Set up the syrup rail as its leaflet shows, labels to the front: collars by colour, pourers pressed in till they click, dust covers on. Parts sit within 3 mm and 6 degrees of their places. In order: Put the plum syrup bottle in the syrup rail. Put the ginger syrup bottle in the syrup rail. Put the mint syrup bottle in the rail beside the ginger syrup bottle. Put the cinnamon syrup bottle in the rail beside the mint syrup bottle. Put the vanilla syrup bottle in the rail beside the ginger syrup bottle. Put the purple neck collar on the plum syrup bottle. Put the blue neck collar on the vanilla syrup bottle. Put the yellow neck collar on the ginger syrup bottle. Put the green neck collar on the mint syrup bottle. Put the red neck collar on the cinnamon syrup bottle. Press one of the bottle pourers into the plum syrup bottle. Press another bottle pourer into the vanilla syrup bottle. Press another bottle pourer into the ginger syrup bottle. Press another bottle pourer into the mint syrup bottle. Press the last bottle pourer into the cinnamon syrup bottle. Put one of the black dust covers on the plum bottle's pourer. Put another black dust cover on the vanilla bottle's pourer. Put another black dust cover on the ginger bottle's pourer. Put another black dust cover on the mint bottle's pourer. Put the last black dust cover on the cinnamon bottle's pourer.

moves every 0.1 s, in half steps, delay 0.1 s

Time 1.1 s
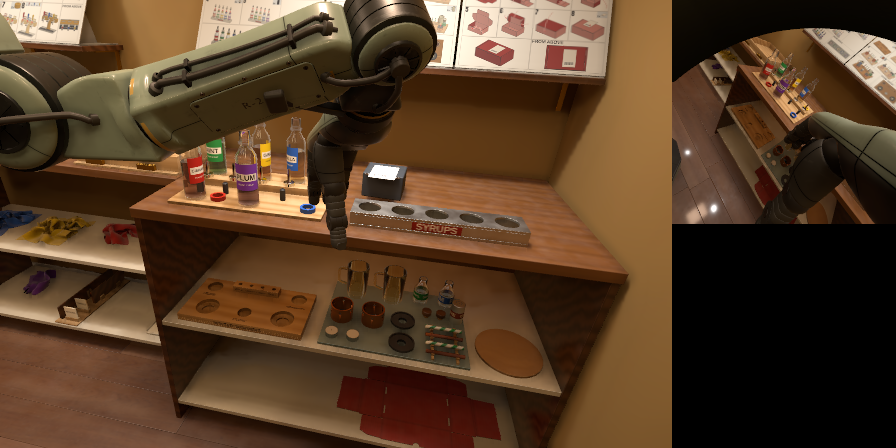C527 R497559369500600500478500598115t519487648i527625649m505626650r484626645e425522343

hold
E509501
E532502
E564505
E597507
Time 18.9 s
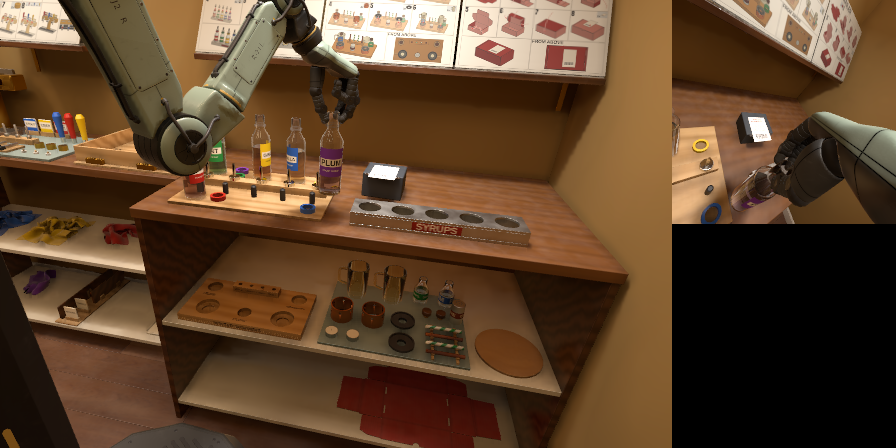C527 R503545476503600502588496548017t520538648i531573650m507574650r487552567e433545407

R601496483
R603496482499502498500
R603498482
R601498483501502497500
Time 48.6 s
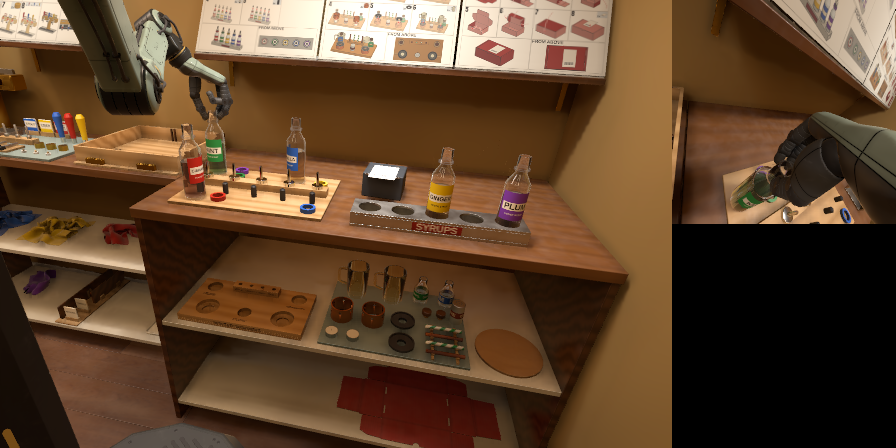C527 R406561544504600502584496554018t520537648i531573650m508575649r487548578e398530442

Rt501519495i498489497m499491497r500500497
Rt501519494r500500497
Rt502520494i498489496m500491496r500500497
Rr500501497
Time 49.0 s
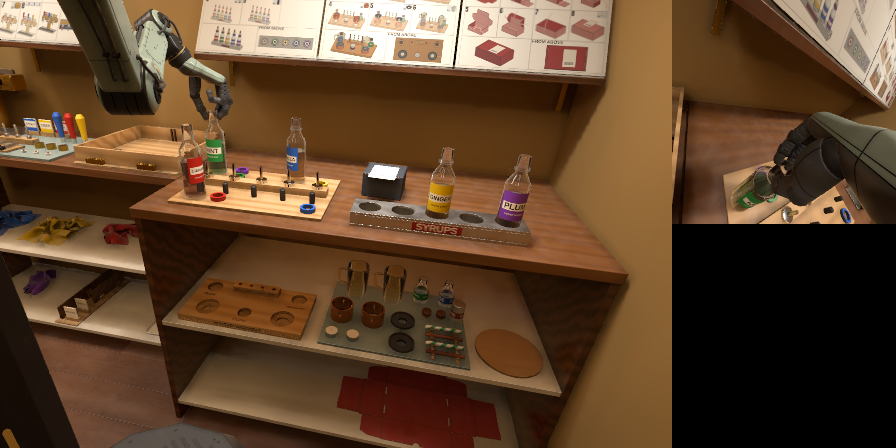C527 R406561544504600502584496554017t519537648i531573650m508574650r487549573e398530442

Rt502521493r500501497
R500498500t502522493r500501497
R500492500i497489496r500501497
R502480499t502523493m499490496
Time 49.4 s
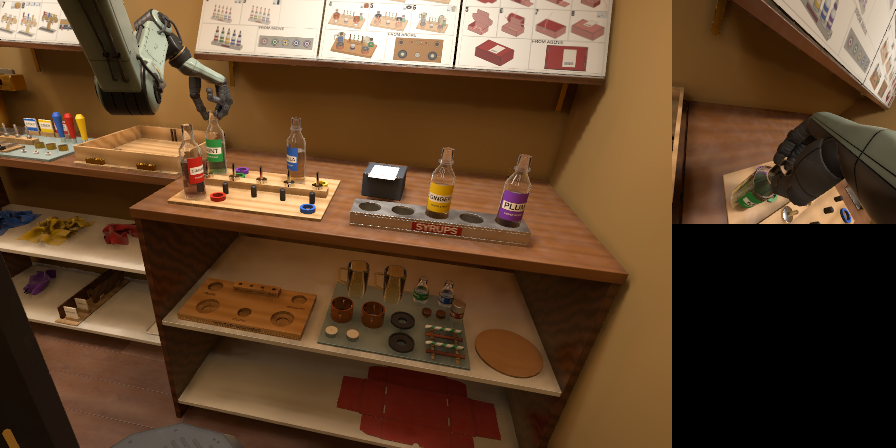C527 R406561544504600502584496554017t520537648i532572650m508574650r487550570e398530442

R502464499t503524492i497488496r500501498
R505446497t503526491i498487495m500489495r500502499
R513428490i498486495
R527424482
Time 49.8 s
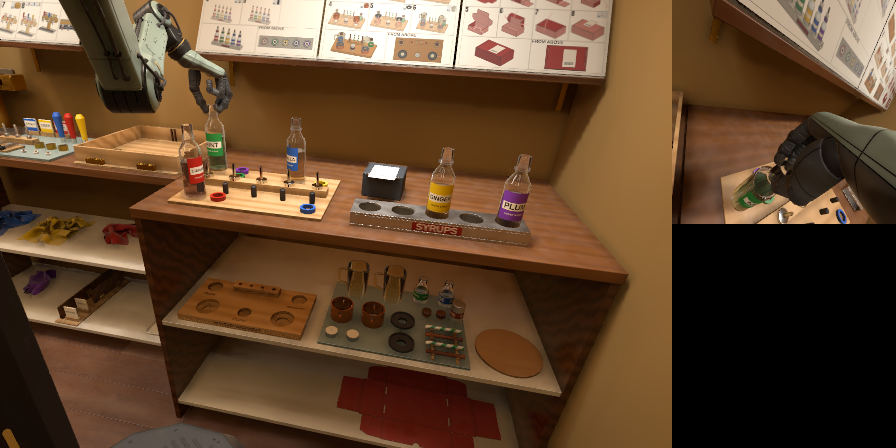C527 R406554543504600502584496554017t519537648i531573650m507574650r487551567e398529443

R540432474
R556448465500502500500
R571464456
R581478448
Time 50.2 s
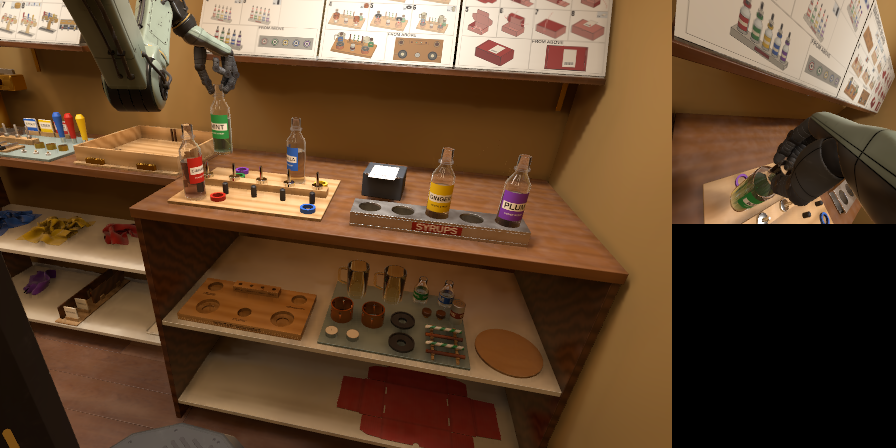C527 R415540538504600503584495553017t519537648i531572650m508574650r487552567e402529444

R585488448
R587496447
R589500446
R589500446499502498500
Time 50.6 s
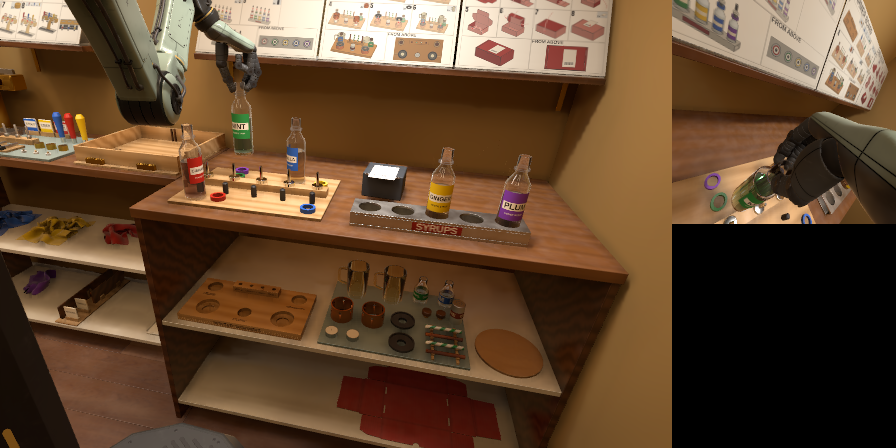C527 R436538525503600503585496553017t519537649i531572650m508574650r487552567e413536435

R590500447
R590500447
R590502447
R588502448
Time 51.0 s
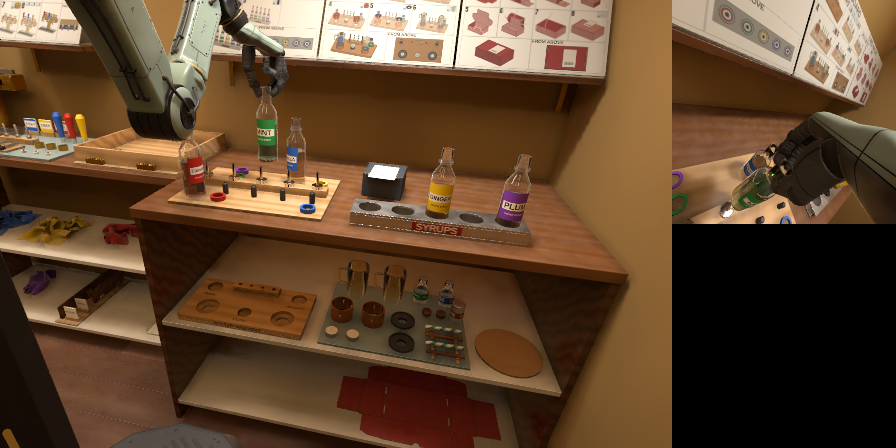C527 R456539513504600503585496553017t519537649i531572650m508574650r487552567e421540427

R588502448
R589502450500502500500
R589506450
R591506449499502498500
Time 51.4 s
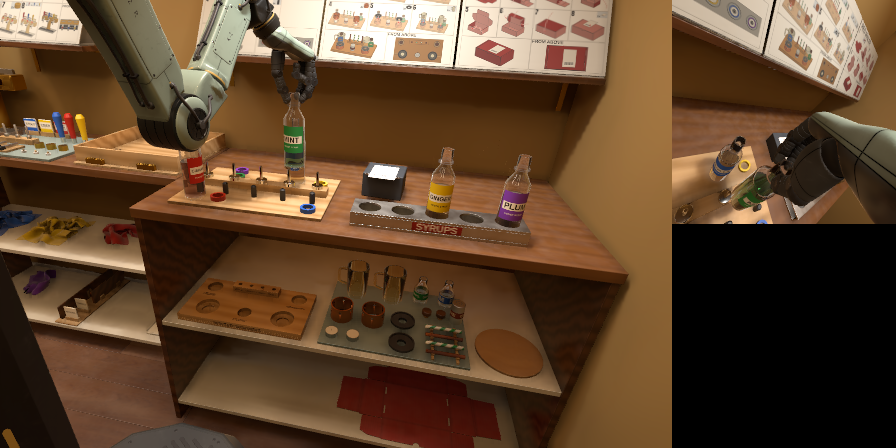C527 R476540502503600503585496552017t519537649i531572650m508574650r487552567e428541421

R591504449t504526491m499488495
R590504452
R591506454
R591504454
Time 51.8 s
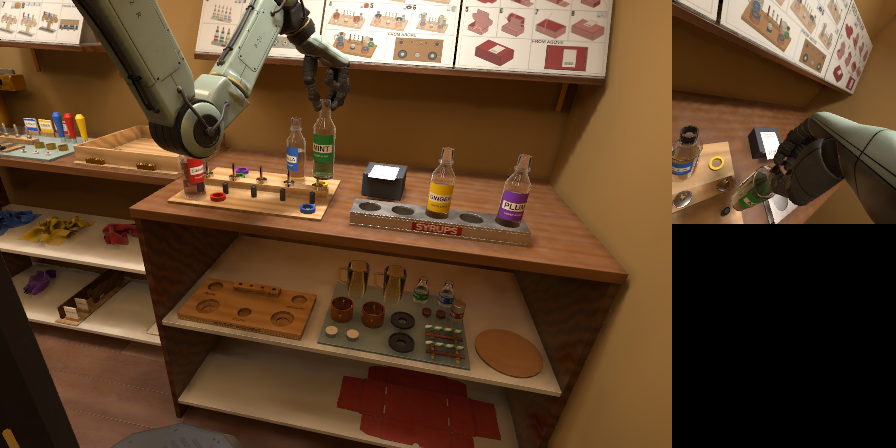C527 R497542491503600502585496552017t520537649i531572650m508574650r487552567e436542416

R591504454
R592504455
R593504457
R591504458502502499500
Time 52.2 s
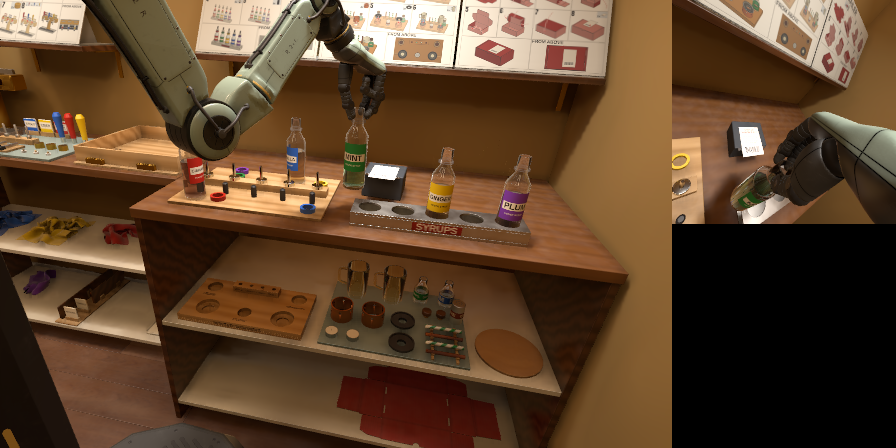C527 R518544481503600502585496552017t520537649i531572650m508574650r487552567e445540413

R588506460
R579510465499502498500
R569512471
R552514479
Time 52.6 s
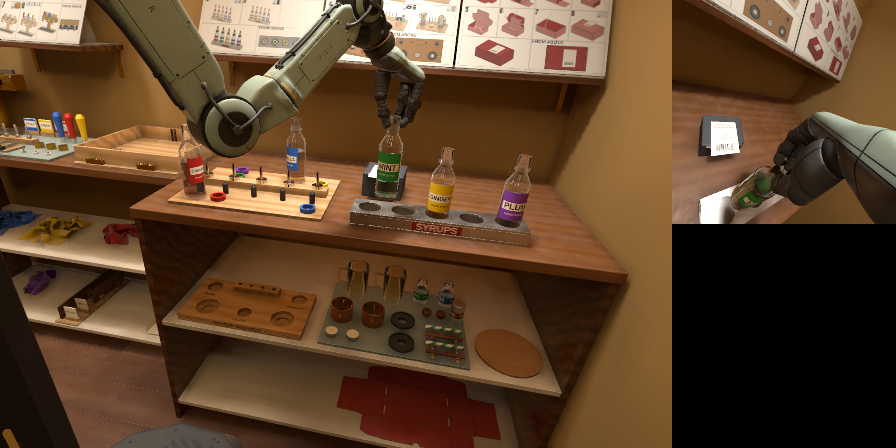C527 R537547473503600502586497551017t520537649i531572650m508574650r487552567e454537411

R534514487
R519510493
R508506498
R502502499
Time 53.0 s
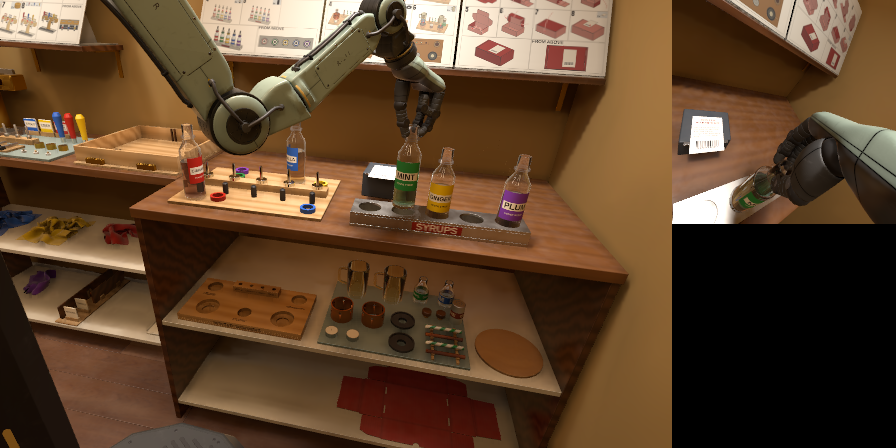C527 R544550470503600502586496551017t520537649i531572650m508574650r487552567e455536410

hold
hold
hold
hold
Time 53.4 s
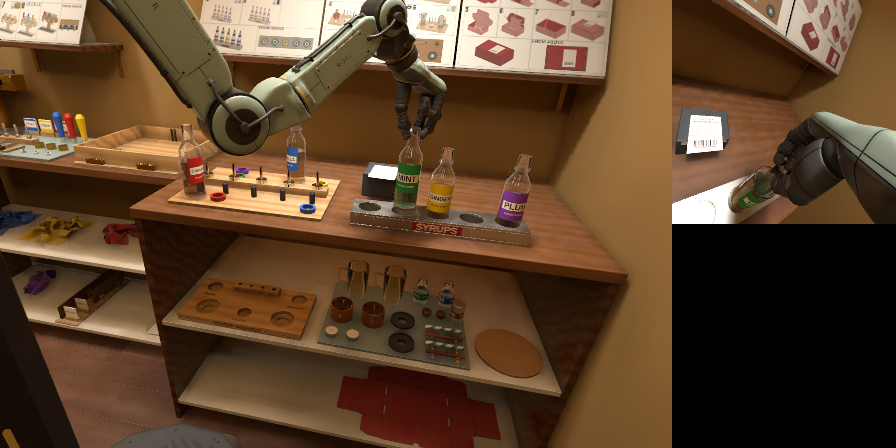C527 R544551470503600502586496551017t520537649i531572650m508574650r487552567e455537410

hold
hold
R497498499
R497502499
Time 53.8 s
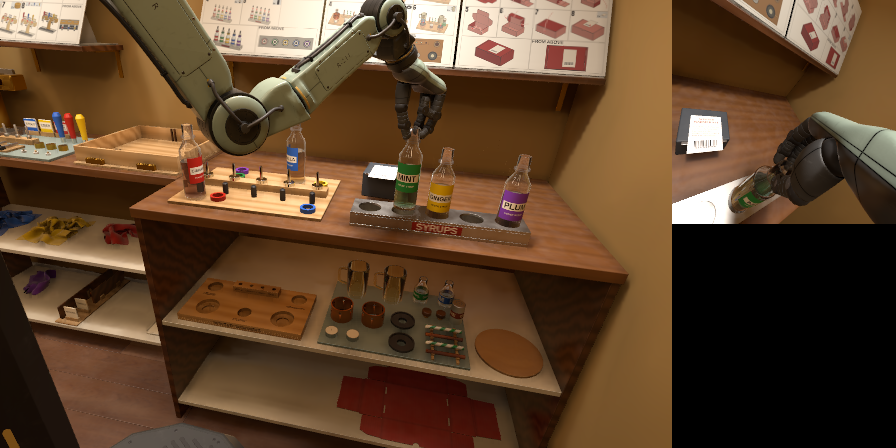C527 R544551470504600502586496551017t520537649i531572650m508574650r487552567e455537410

R499502498
R499502498
R497504499
R497506499
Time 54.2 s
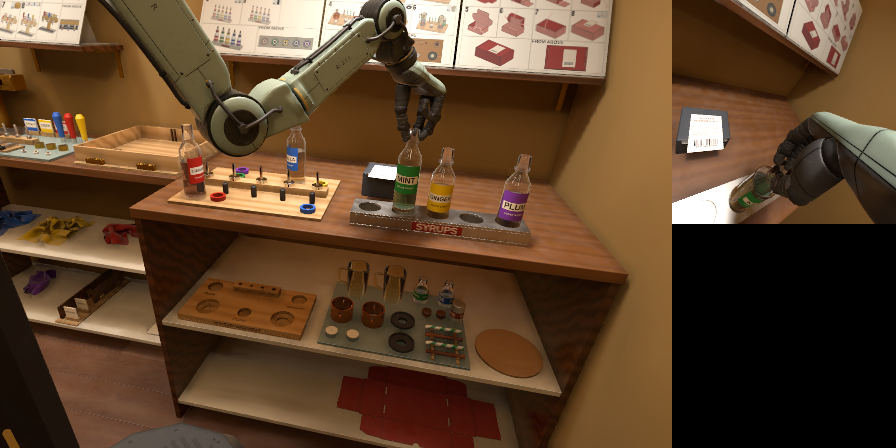C527 R544552470504600502586496551017t520537649i531572650m508574650r487552567e455537409

R500506500500498500500
R500506500502494499500
R499506498502488499500
R499508498500484500500
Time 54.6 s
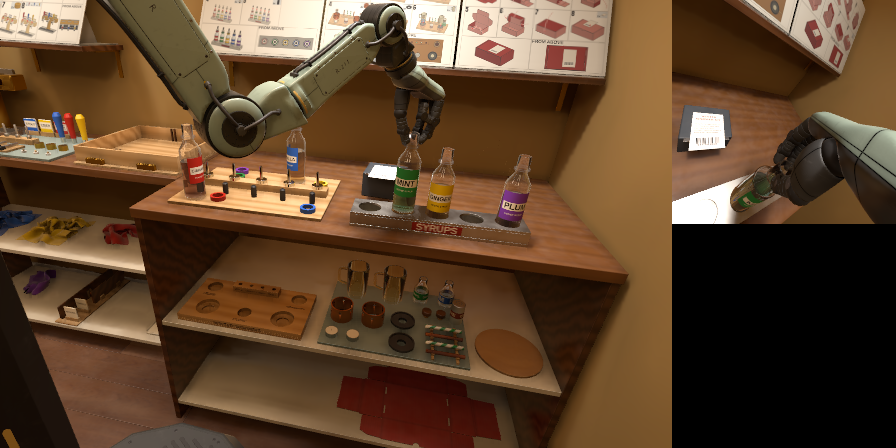C527 R544555470504600503584495553017t520537649i531572650m508574650r487552567e454538408

R499508498500484500500
R499506498500488500500
R500506500
R500508500
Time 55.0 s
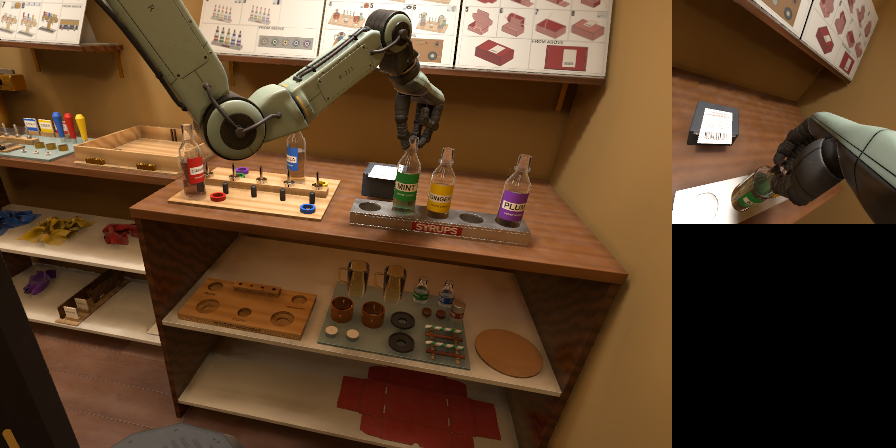C527 R544557470503600503579496562017t520537649i531572650m508574650r487552567e454538407

R497508499
R497508499
R500506500
R500506500
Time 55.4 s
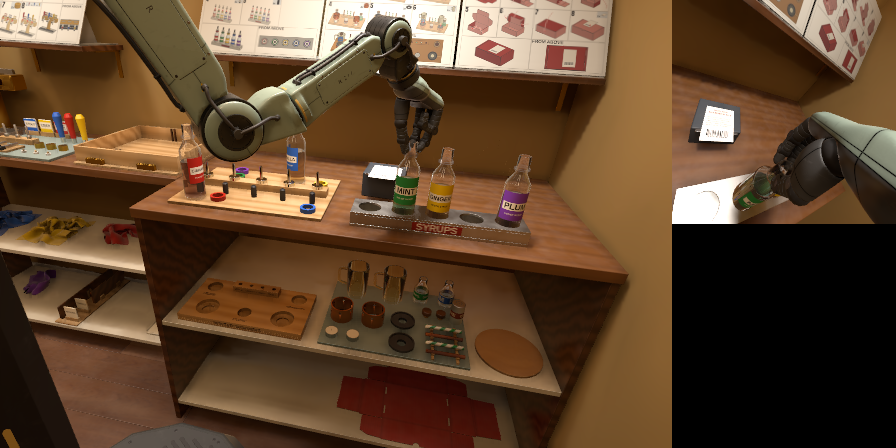C527 R544560470503600503579496562017t520537649i531572650m508574650r487552567e453538407

R500504500
R500504500
R499502498
hold
